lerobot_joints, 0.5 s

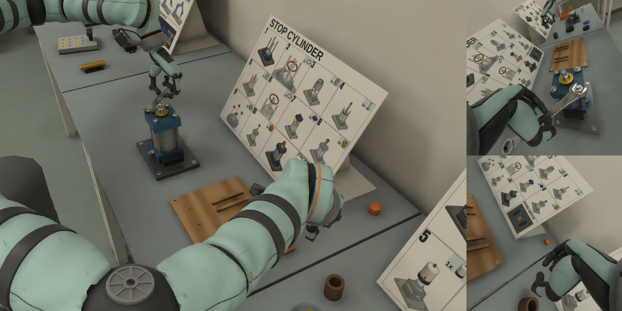R joints 63 77 -62 90 94 -49 24, 583 -343 109, 0 0 -100, 94 34 0, 6, tips 15 26 91, 15 53 92, 6 36 62. L joints 62 61 -50 100 114 -79 24, 493 173 123, -30 -3 -95, -64 74 18, 3, tips 14 -26 91, 15 -47 92, 5 -37 52. Torso joints 234. Camera 221 -711 687, 36 68 -64, 88 -47 0
{"right_j1.pos": 62.8, "right_j2.pos": 76.6, "right_j3.pos": -62.2, "right_j4.pos": 90.4, "right_j5.pos": 94.1, "right_j6.pos": -49.4, "right_j7.pos": 24.2, "right_grip.pos": 8, "right_thumb_x.pos": 15.1, "right_thumb_y.pos": 25.6, "right_thumb_z.pos": 90.5, "right_index_x.pos": 14.8, "right_index_y.pos": 53.1, "right_index_z.pos": 91.8, "right_middle_x.pos": 5.6, "right_middle_y.pos": 36.1, "right_middle_z.pos": 62.5, "left_j1.pos": 61.8, "left_j2.pos": 61.3, "left_j3.pos": -50.2, "left_j4.pos": 99.7, "left_j5.pos": 114.0, "left_j6.pos": -79.0, "left_j7.pos": 24.5, "left_grip.pos": 4, "left_thumb_x.pos": 14.4, "left_thumb_y.pos": -26.4, "left_thumb_z.pos": 91.0, "left_index_x.pos": 15.4, "left_index_y.pos": -47.4, "left_index_z.pos": 91.8, "left_middle_x.pos": 5.2, "left_middle_y.pos": -37.4, "left_middle_z.pos": 52.5, "t1.pos": 234.2}

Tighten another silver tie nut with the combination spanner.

{"right_j1.pos": 62.7, "right_j2.pos": 76.6, "right_j3.pos": -62.2, "right_j4.pos": 90.4, "right_j5.pos": 94.1, "right_j6.pos": -49.3, "right_j7.pos": 24.2, "right_grip.pos": 8, "right_thumb_x.pos": 14.9, "right_thumb_y.pos": 24.8, "right_thumb_z.pos": 90.4, "right_index_x.pos": 14.8, "right_index_y.pos": 53.2, "right_index_z.pos": 91.8, "right_middle_x.pos": 5.6, "right_middle_y.pos": 36.2, "right_middle_z.pos": 62.6, "left_j1.pos": 62.7, "left_j2.pos": 59.7, "left_j3.pos": -50.3, "left_j4.pos": 97.5, "left_j5.pos": 116.1, "left_j6.pos": -80.8, "left_j7.pos": 21.0, "left_grip.pos": 1, "left_thumb_x.pos": 15.5, "left_thumb_y.pos": -32.9, "left_thumb_z.pos": 88.2, "left_index_x.pos": 16.7, "left_index_y.pos": -43.5, "left_index_z.pos": 89.8, "left_middle_x.pos": 5.2, "left_middle_y.pos": -37.4, "left_middle_z.pos": 52.4, "t1.pos": 234.2}
